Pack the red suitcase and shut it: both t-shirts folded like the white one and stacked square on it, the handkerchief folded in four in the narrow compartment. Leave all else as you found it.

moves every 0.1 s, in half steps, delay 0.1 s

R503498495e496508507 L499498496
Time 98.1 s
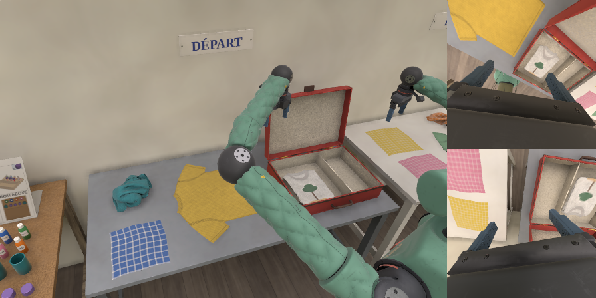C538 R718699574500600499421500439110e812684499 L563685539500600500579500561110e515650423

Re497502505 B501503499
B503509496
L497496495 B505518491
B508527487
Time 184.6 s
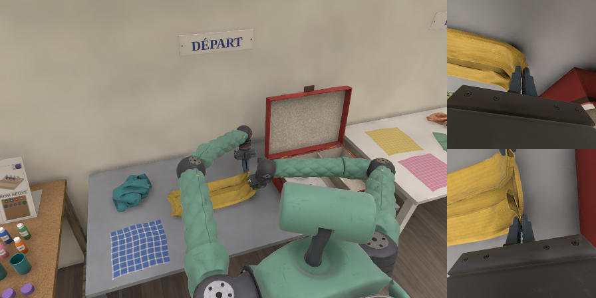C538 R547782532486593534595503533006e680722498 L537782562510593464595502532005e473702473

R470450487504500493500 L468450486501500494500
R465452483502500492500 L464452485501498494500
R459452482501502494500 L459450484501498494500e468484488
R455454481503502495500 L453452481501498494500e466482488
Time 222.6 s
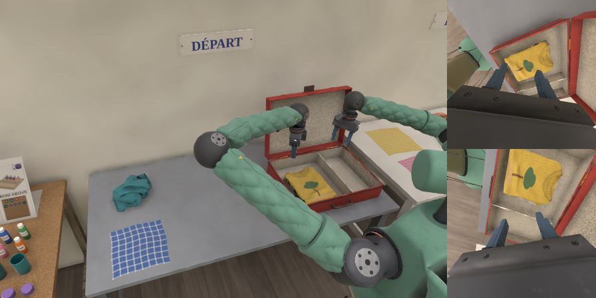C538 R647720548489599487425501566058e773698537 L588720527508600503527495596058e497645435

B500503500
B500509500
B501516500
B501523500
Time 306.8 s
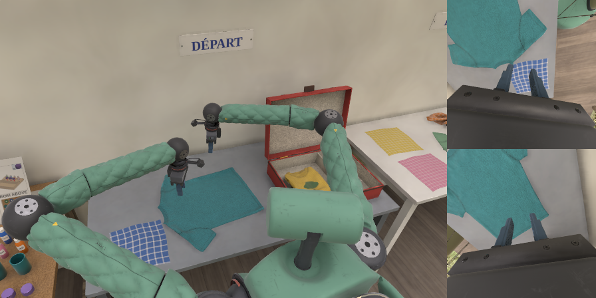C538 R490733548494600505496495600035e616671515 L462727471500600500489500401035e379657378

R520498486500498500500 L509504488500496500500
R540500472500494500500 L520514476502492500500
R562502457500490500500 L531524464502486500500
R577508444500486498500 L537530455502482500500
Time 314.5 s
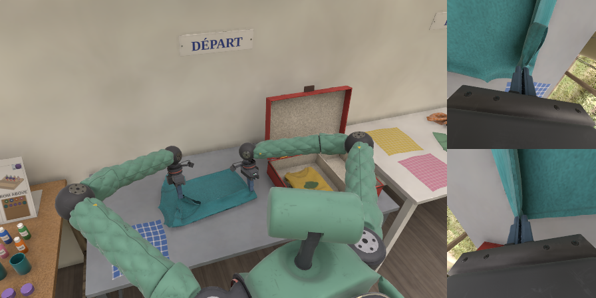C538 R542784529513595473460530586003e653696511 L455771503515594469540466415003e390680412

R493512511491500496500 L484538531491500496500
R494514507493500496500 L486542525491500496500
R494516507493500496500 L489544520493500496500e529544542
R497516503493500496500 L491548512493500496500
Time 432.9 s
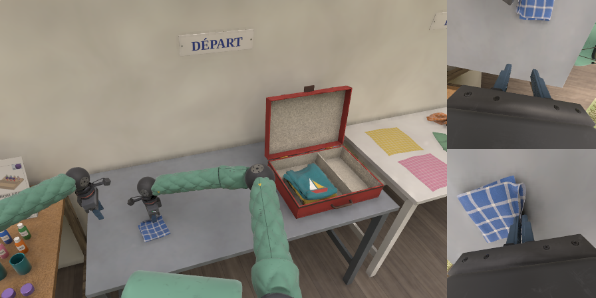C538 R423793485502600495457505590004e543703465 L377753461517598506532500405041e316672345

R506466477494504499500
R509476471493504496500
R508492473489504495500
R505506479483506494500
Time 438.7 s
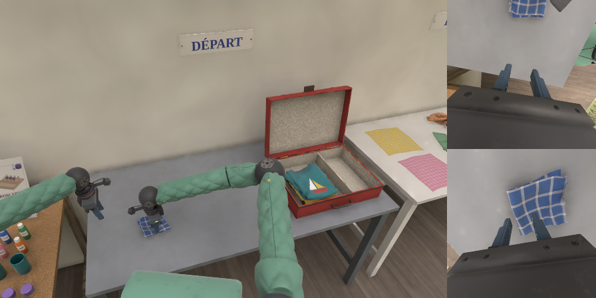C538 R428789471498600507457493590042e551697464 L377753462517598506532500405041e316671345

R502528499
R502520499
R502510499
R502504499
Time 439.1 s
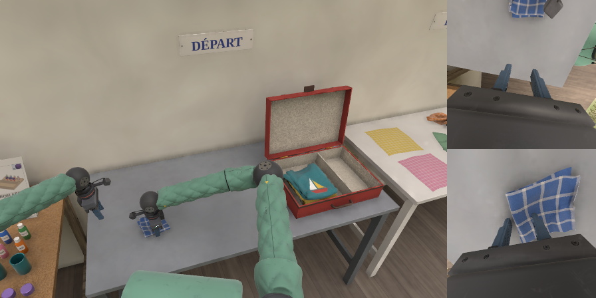C538 R428794471498600507457493590042e550699465 L377752461517598506532500405041e316671345

R502502499500500500493
R502502500
R499502504500500500486
R499502506
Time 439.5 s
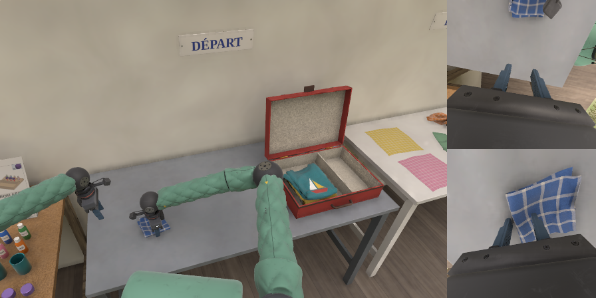C538 R428795471498600506457493590036e550699465 L377752461517598506532500405041e316672345

R499500506502500500490
R499500506502500500490
R499500504500500500493
R499500504
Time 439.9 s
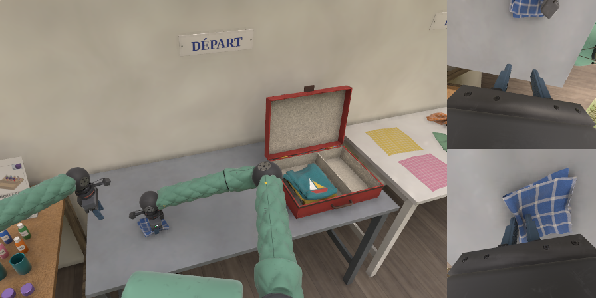C538 R428795472498600507456493590018e549700465 L377753461517598506532500405041e316672345

R500500502500500500491
R500500502500500500495
R500500502500500500495
R499500504500500500495
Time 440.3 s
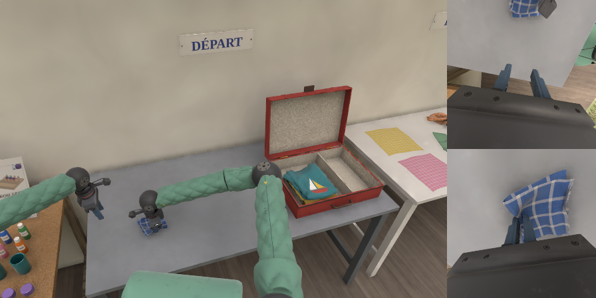C538 R427795473498600506456493590009e549700465 L377752461517598506532500405041e316672345

hold
R501500502
hold
hold
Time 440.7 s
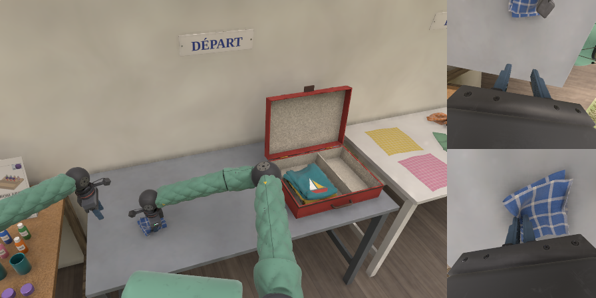C538 R427795474498600506456493590008e548700465 L377752461517598506532500405041e316672345

hold
hold
R500484500504500501500
R499468504506500501500
R498450510505502503500
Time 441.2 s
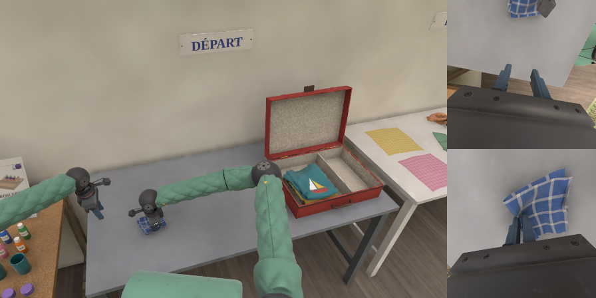C538 R427792474498600508456491590007e549698465 L377753462517598506532500405041e316672345

R497436514507502504500
R496430518508502502500e494470499
R495428521508502502500e492468498
R497430520507504504500e499472498
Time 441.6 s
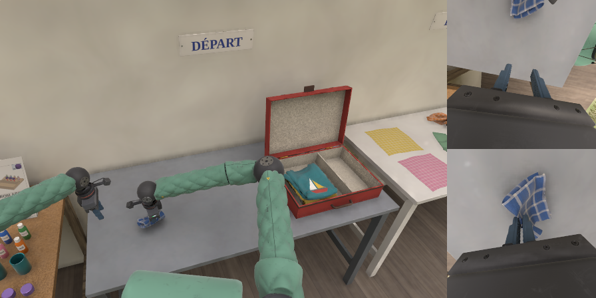C538 R425780478496599513458486590007e550693464 L377752461517598506532500405041e316671345

R505430514507504504500e505474497
R516432512507504504500e511478496
R524434512507504504500e522478495
R536438511505506503500e532478493
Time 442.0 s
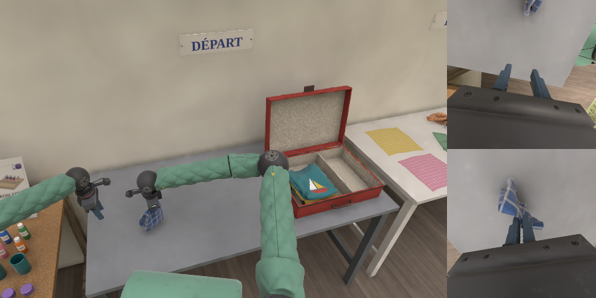C538 R428764482493598519461480590007e555683463 L377753461517598506532500405041e316672345

R545446509504506501500
R553452509502504500500
R558458508501504502500
R560464508501504502500
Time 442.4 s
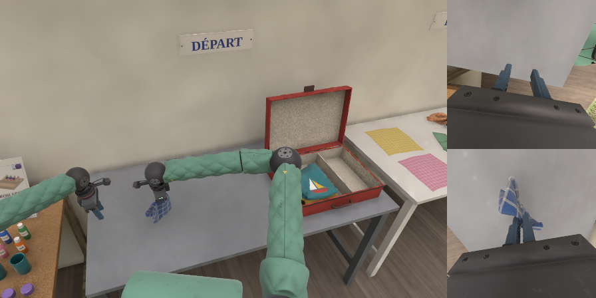C538 R437755483493597521464478591007e564679461 L377752461517598506532500405041e316671345

R562466507504504501500
R564470507
R566470508502504500500e555496484
R566472510501504502500e551498483
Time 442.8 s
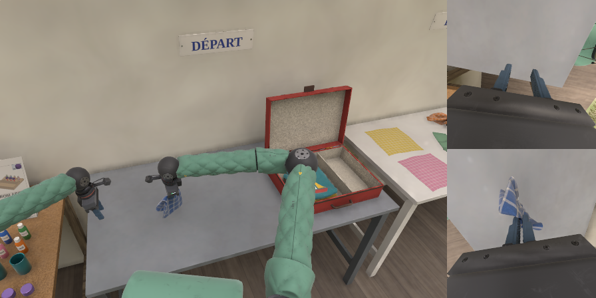C538 R452748486492597524468475591007e581677456 L377752461517598506532500405041e316672345

R564474509501502502500e549502483
R566474510502502500500
R564474509502502500500
R565476511504502501500
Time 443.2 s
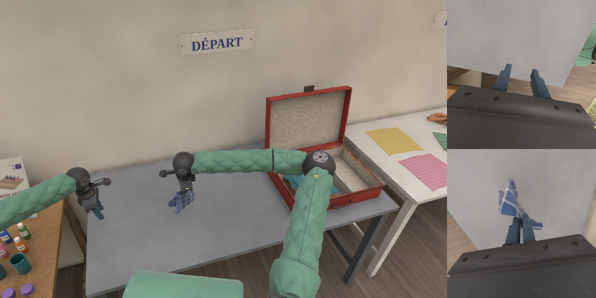C538 R464743488492596525469474591007e591676452 L377752461517598506532500405041e316672345

R565478511
R563478511502500500500
R565478511502500500500e547504476
R567480512502502500500e547504474
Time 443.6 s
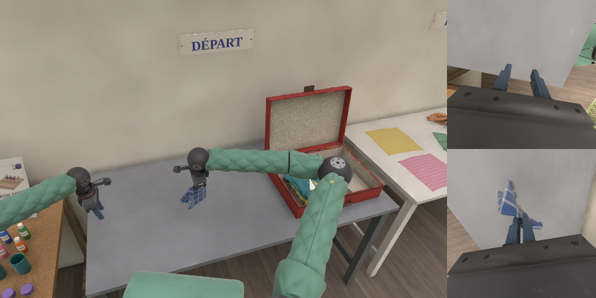C538 R480739491491596527470471591007e608678445 L378752462517598506532500405041e316672345

R565482511502502500500e545510476
R565486511502500500500e543514475
R563486511502500500500
R552488508
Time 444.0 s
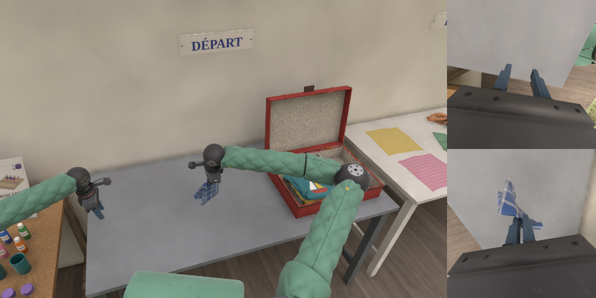C538 R492736494490595528470470591007e617679439 L378752462517598506532500405041e316672345

R537492507502502500500
R518494502
R504496499
hold
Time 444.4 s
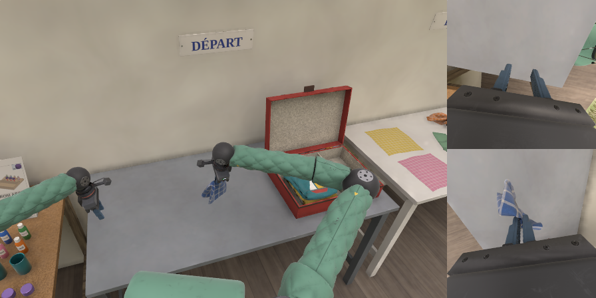C538 R499735495490595529471469591007e623681435 L378752462517598506532500405041e316672345

hold
hold
hold
hold
R497496495
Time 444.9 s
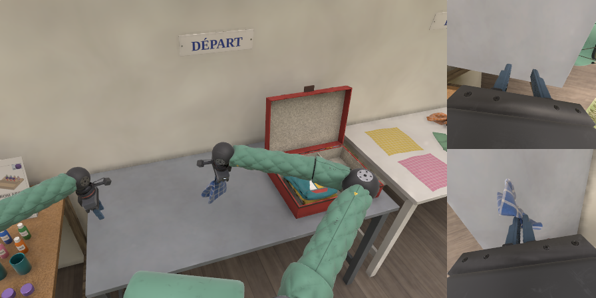C538 R499735495490595529471469591007e624681435 L378752462517598506532500405041e316672345

hold
hold
hold
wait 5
B500498500
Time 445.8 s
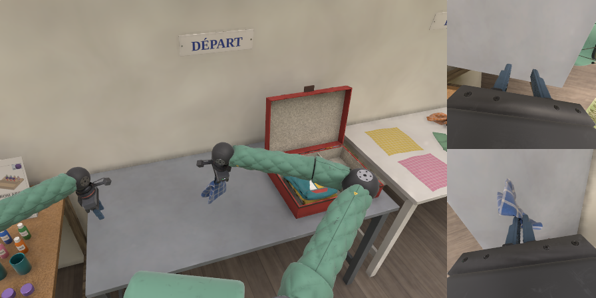C538 R499735495490595529471469591007e623681435 L378752462517598506532500405041e316672345

B500494500
R500496498 B500489500
B499485500
B499481500
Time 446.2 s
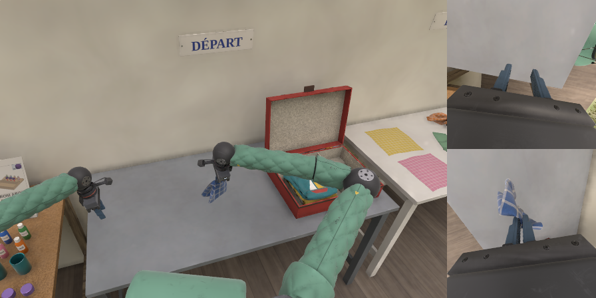C538 R501735496490595529471469591007e626681436 L379753462517598506532500405041e318672346

B499476500
B499472500
B499468500
B499464500
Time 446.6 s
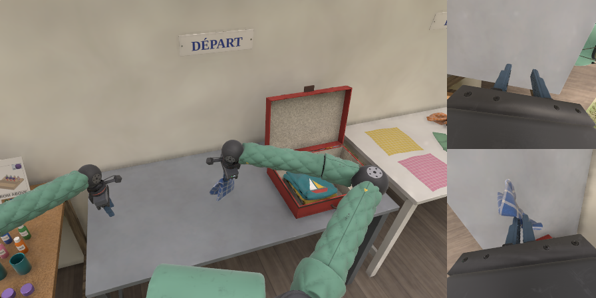C538 R510735500490595529471469591007e635681439 L389752466517598506532500405041e327672350

B499460500
B499457500
B499454500
B498450499
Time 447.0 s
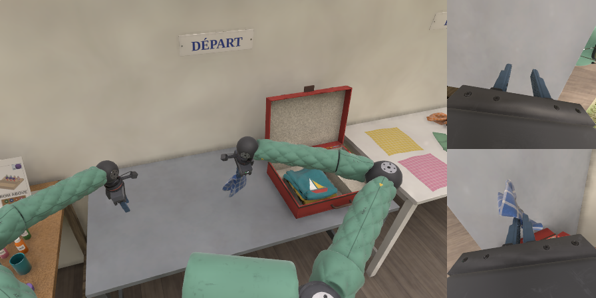C538 R525735506490595529471469591007e650681446 L404752472517598506532500405041e342672356

B498449500
B498445500
B498443500
B498442499
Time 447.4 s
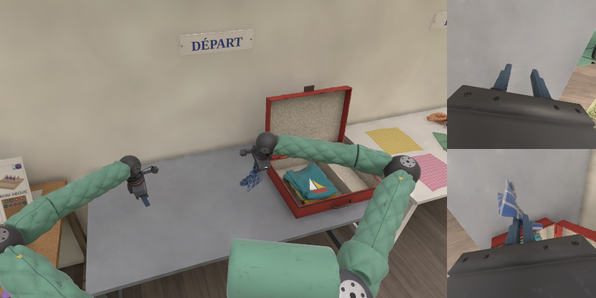C538 R546735514490595529471469591007e671681454 L425752481517598506532500405041e363672365

B498439499
B498439500
B498437500
B498438500
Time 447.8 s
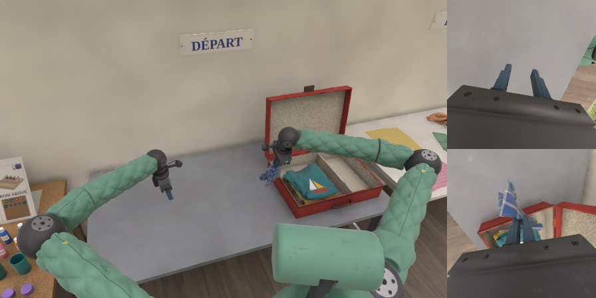C538 R570735524490595529471469591007e695681464 L449753491517598506532500405041e387672375

B498438499
B498437500
B498437500
B498437500
